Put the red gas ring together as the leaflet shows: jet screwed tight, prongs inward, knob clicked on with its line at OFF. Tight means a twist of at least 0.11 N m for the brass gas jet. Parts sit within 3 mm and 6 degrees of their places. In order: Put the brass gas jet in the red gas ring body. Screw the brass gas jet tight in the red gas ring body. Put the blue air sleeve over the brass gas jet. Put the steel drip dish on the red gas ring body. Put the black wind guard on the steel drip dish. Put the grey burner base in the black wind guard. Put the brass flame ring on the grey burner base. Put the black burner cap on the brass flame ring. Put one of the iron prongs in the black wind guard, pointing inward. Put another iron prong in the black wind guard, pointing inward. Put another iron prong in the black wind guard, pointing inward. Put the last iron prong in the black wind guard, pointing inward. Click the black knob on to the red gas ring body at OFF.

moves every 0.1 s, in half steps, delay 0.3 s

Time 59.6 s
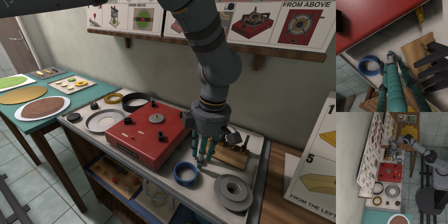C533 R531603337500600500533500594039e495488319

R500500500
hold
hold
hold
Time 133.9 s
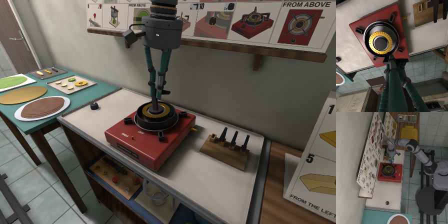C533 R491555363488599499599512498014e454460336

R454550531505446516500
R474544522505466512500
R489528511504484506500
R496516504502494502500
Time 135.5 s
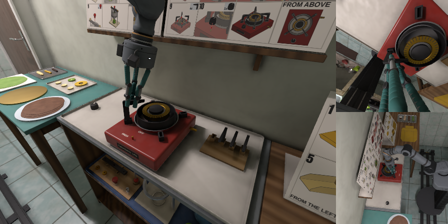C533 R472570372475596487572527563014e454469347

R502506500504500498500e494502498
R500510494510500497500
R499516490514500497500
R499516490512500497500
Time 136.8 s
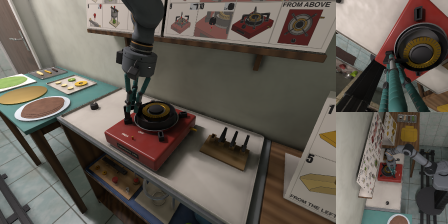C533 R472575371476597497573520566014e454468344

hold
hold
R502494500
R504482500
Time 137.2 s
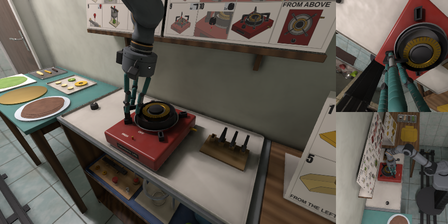C533 R473575371476597497573520566026e454468344

R516470499500504498500
R534460495498512496500
R559466484498526494505
R588484474501542488500
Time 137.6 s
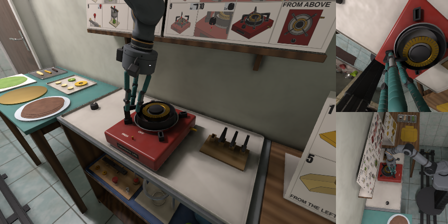C533 R474572371477597497574520565026e454466343

R611498468501552484500
R615502466503556484497
R615502466505558484500
R615500466507558486500
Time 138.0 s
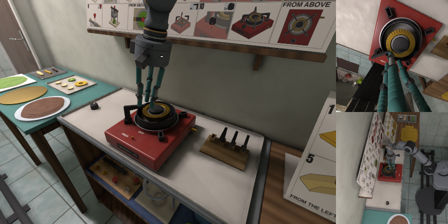C533 R492567366485599503590513541031e460465336

R615502464511558487500
R617510465513558487500e541532463
R613520466513556489500
R607534470515552491500
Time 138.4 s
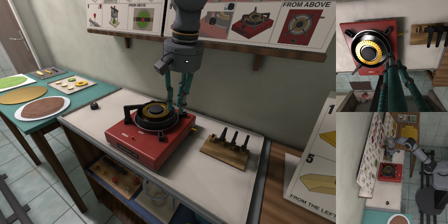C533 R518567358498599512600503497028e470469328

R596542473515546491500
R582544478513538493500
R559536484510528495500
R537524493506518496500
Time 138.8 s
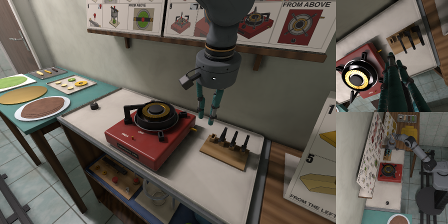C533 R541574351510598520591499459028e481480321

R518514497504510496500
R506506500
hold
hold
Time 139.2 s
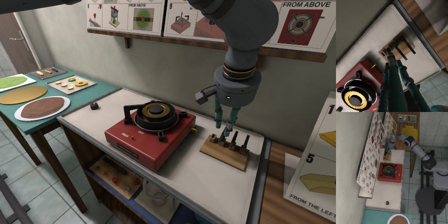C533 R551580349515596523583500445028e487486318

hold
R502508502500502500500
R504518506
R505530508
R505536508
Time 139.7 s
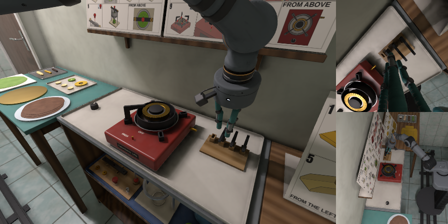C533 R551580349516596523583500445028e486487318

R505530508
R504522504500502500472
R502510502
hold
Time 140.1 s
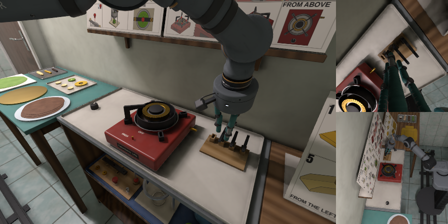C533 R552586351515596523583500444028e488492319

R500500500
hold
hold
hold
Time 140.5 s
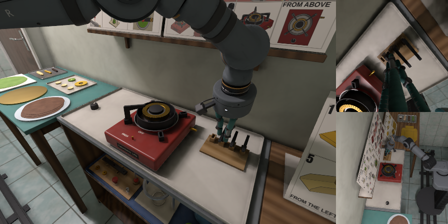C533 R552588351516596523582500443016e489494319

hold
R500498500
R500488500
R498474500
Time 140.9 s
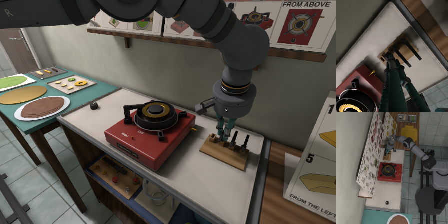C533 R552588351516596523582500443014e489494319

R492456499500508502500
R482444501498520504500
R460444503495546510500
R441452506495570514500
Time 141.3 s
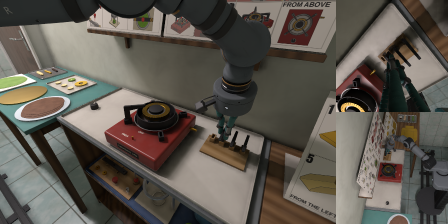C533 R552585351516596523582500443014e487489319

R431466505495580514500e437466533
R429478505495582512500
R427484505495586510500
R430488503493586508500
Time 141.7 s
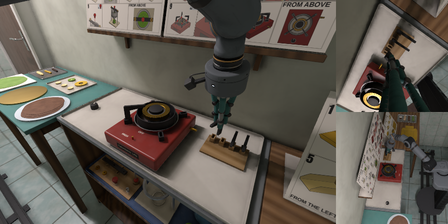C533 R542574352516598515553504415014e476479325

R429492505494586504500
R427492505494586502500
R427492505494586498500
R429492505494586494500
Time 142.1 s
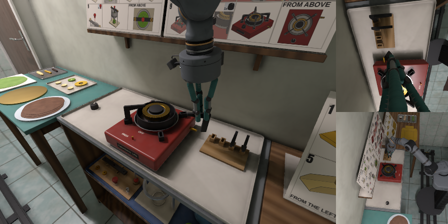C533 R527570352516599502491503400014e463475331

R429492505495586492500
R429492505493584489500e446506528
R433492505493580487500e448512526
R440494504493570487500e458508523
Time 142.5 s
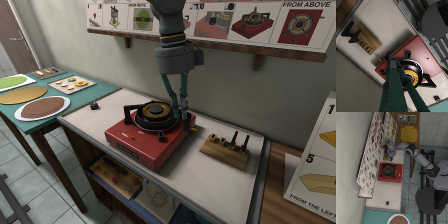C533 R511568354515598489433502426014e451473337

R458500503495550490500
R478506502496528494500
R492510499498512498500
R498508500
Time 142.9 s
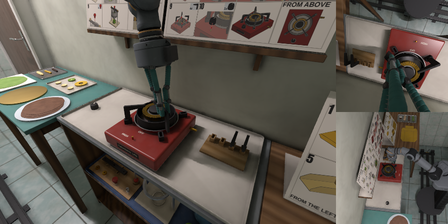C533 R497567355514596477404508473014e441475341

hold
hold
R500506500502500500500
R500510498502500498500
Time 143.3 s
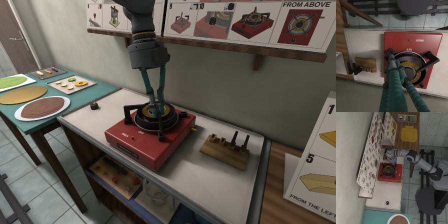C533 R496569355514596474402509481014e441476342

R500510498
R498506502
R494506504
R492506505
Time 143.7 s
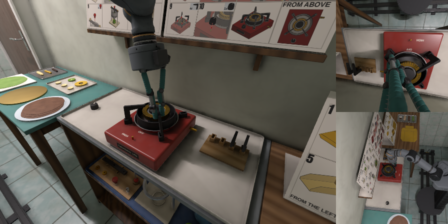C533 R496570354515596475402510481014e440476342

R490506505
R492506505
R498508502502500506500
R504510500503500510500
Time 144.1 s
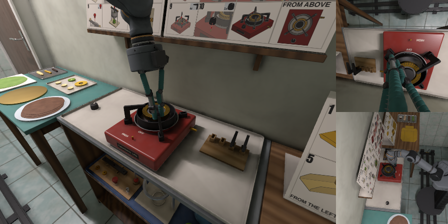C533 R495570355516595475402511481014e439476342

R508516501503502514500
R508518499503500514500
R506516500501500508500
R502510500
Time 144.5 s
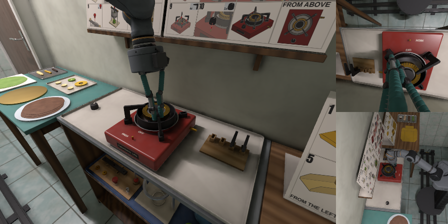C533 R495572355511596476402507481014e444478343

hold
hold
hold
R500502500500500502515
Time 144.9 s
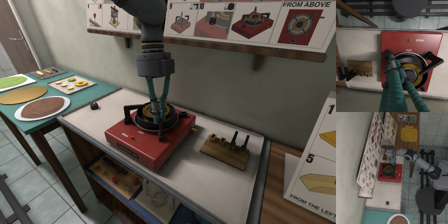C533 R496575355506597476402502482014e447480343

R500502500500500502512
hold
hold
R500498500
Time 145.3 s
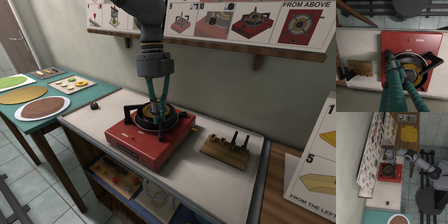C533 R496575355506597476402501482018e447480343

R500488502
R502476506502498500500
R512462505504484500500
R524454502506468504505
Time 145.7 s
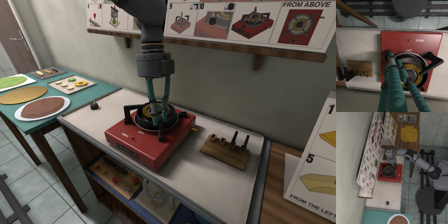C533 R496575355505597476402501482026e447480343

R545464491512446507500
R566482481516426505500
R572490475514418503497
R572492475514416499500
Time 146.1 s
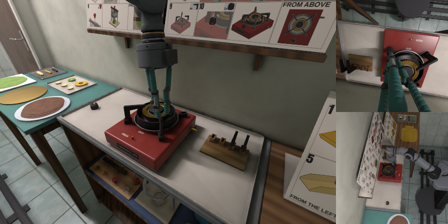C533 R500566356508598481407500465030e448473339

R572494477512416495500
R572496477513416493500e539500455
R570500477511416489500e535504454
R572506475509416485500e539508455
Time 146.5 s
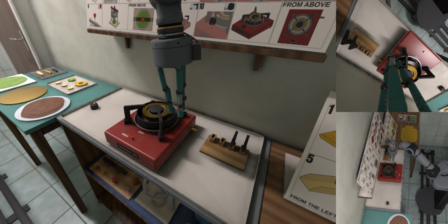C533 R516564351513599498445505417029e456470330

R572514477509418481500e543518455
R572526477508418477500
R570540475506420472500
R570548477506422470500
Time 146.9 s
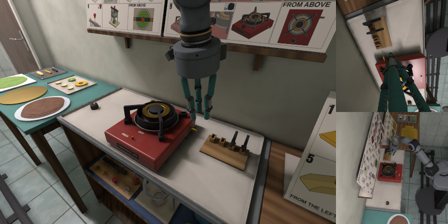C533 R531565346519597515507514401029e466472320

R564548479504430470500
R553544484504442472500
R537532491504458478500
R521520493501476486500
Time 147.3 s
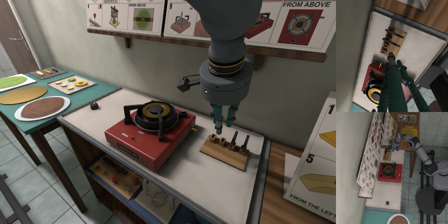C533 R547573340524592531564510424029e477482311

R508510499501488492500
hold
R500500500500500500500
hold
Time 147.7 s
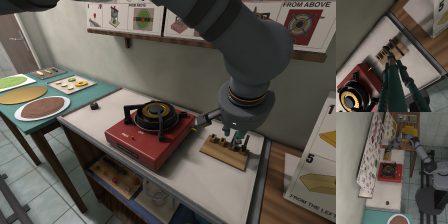C533 R554580338526588539583500444029e482489307

R500500500
hold
hold
hold
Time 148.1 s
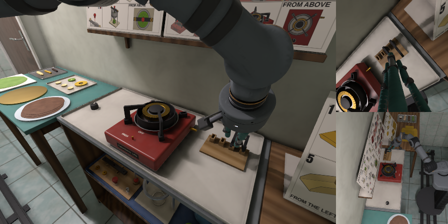C533 R554580338526588540583500445029e482489307

R498500502
hold
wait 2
R504508500
R508518503500502500500
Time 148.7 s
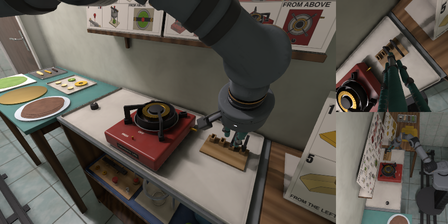C533 R554580339526588540583500445029e481489307

R511526509
R511530515
R509526511
R505518508500500500472
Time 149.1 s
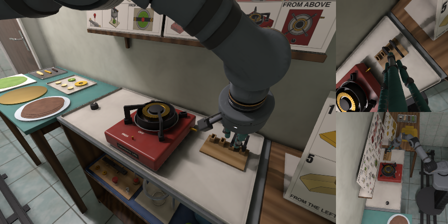C533 R555582339526588539583500444029e483492308

R502510504
hold
hold
hold
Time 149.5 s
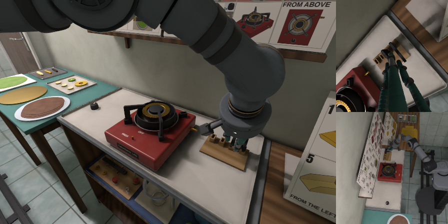C533 R557587341526588539583501444029e485496309

hold
hold
hold
hold
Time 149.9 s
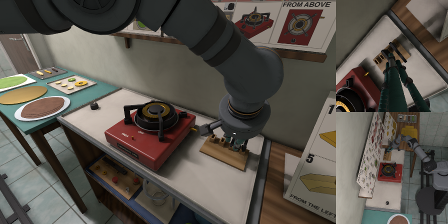C533 R557587341526588539583500444016e485496309

hold
R500498500
R500486500
R500470500
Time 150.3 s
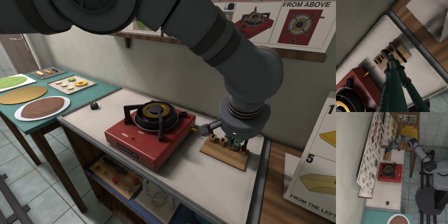C533 R557587341526588539583500444015e485496309

R498448502
R492430505500498500500
R481408515498494502500
R466398526498488502500
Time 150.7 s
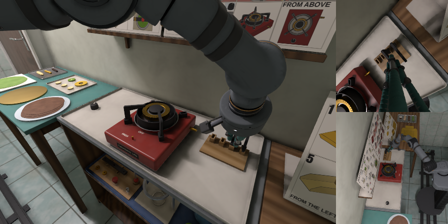C533 R557583341526588539583500444014e484491309

R447404544498480504500e460442521
R427424559496474506500e462450529
R412454572496470506500e459456535
R402480579498466506500e459472539
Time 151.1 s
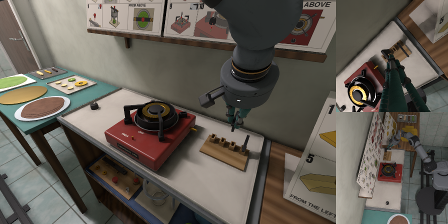C533 R551563345524589540586500449014e477477311

R398492583500462506500
R398498583501462508500
R400500581502464506500
R402502581504466506500
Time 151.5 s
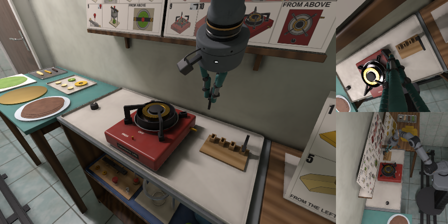C533 R532554361511590542596502471014e467470320

R400508581506466506500
R402520577506466504500
R421538562504472502500
R440552548504478502500
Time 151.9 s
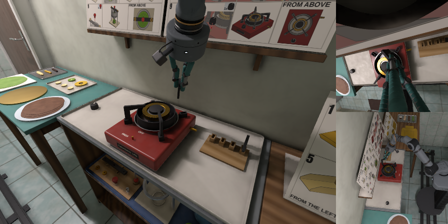C533 R509554379495590544600507498014e460468328

R466546528504488502500e497536520
R485532511504496502500e501528508
R494516502502498500500
R500508500
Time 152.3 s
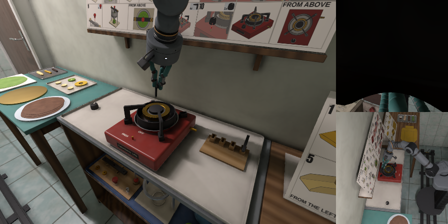C533 R493564392484588544598508518014e457474335

R500504500
hold
hold
hold
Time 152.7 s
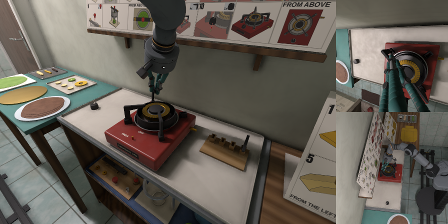C533 R492567393484588545598508519014e457476336

hold
R500506498500500502500
R500510498498500502500
R500510500498500502500
R500508500
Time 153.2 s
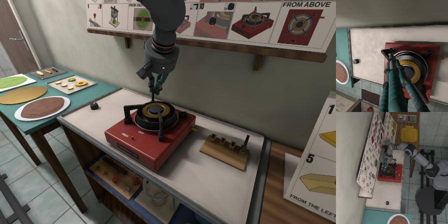C533 R492567393484588545598509519014e458476336

R504504496
R506504494
R511504493
R508504495
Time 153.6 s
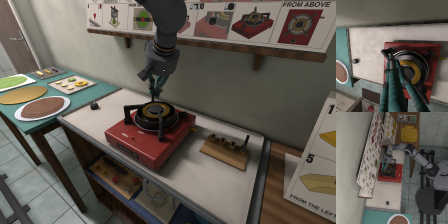C533 R492569392482588544598510519014e459477336

R502504496498500494500
R496508498499500490500
R490512501497500486500
R490516503495500486500
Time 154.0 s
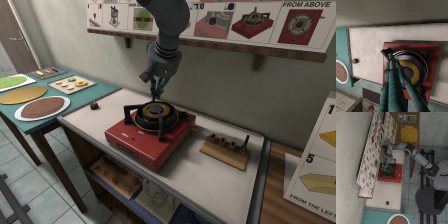C533 R493570392482588544598510519014e459478336

R494512502
R498508500
R500506500
hold
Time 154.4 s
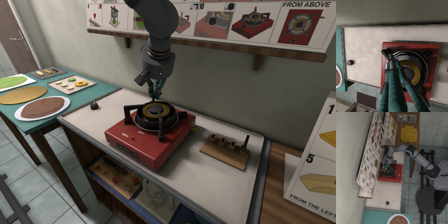C533 R491573392490590543598501519014e453477337

hold
R500500500500500498515
R500500500500500500512
hold
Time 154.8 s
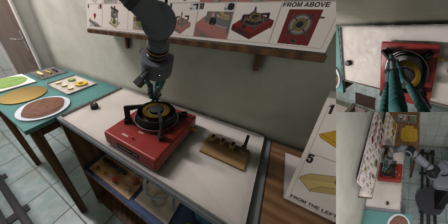C533 R491574392490590543598502519014e454477337

hold
R500498500
R500490496
R503480488
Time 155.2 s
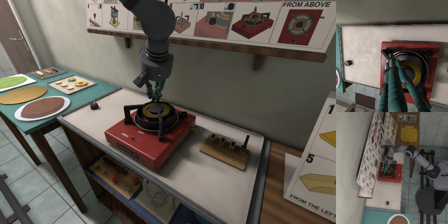C533 R491574392490590543598502519027e454477337

R516472473500504500500
R535470458498510500505
R560484444498518500500
R579498436498524500500
